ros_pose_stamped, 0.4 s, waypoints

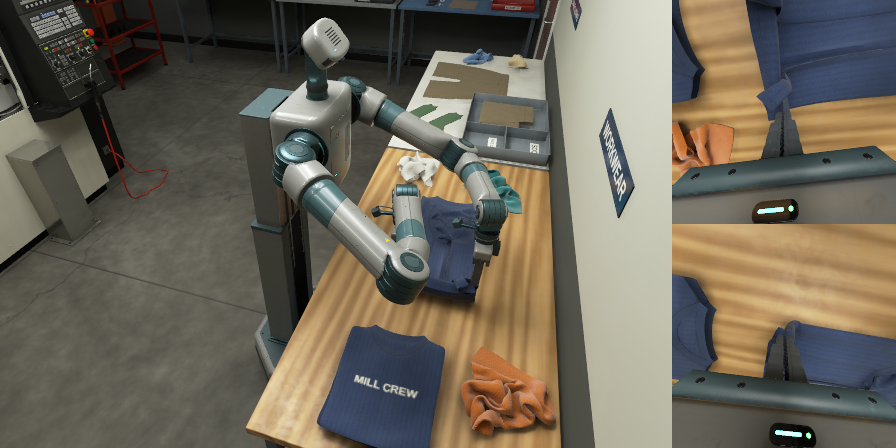R 370 -136 929, 1 -4 -100, -1 100 -4, 4. L 608 -134 927, 1 -4 -100, -1 100 -4, 2. Base. Camera 542 -1170 1941, -27 72 -63, 94 34 -2
right_pose: {position: {x: 0.3699, y: -0.1356, z: 0.9289}, orientation: {x: -0.007, y: 1.000, z: -0.019, w: 0.003}}
right_gripper: {position: 0.0037}
left_pose: {position: {x: 0.6081, y: -0.1338, z: 0.9270}, orientation: {x: -0.007, y: 1.000, z: -0.022, w: 0.005}}
left_gripper: {position: 0.0025}
base: {forward: 0.0000, left: 0.0000, turn_left: 0.000}

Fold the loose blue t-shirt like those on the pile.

right_pose: {position: {x: 0.3692, y: -0.0850, z: 0.9759}, orientation: {x: -0.007, y: 0.999, z: -0.036, w: -0.001}}
right_gripper: {position: 0.0000}
left_pose: {position: {x: 0.6073, y: -0.0822, z: 0.9754}, orientation: {x: -0.008, y: 0.999, z: -0.037, w: 0.004}}
left_gripper: {position: 0.0000}
base: {forward: -0.0002, left: -0.0001, turn_left: 0.000}
